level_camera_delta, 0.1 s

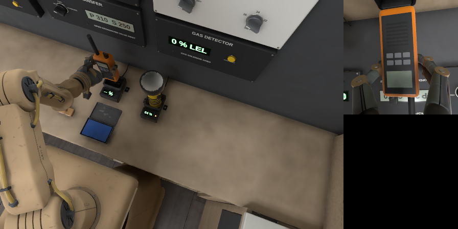R -214 658 419, 34 51 79, -91 -2 40, 52, tips 0 -34 122, 10 32 123, -10 33 123. Camera 824, 2 94 33, 100 -2 0

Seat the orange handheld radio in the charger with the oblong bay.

R501500499500503500485t500537485i500467489m500468491
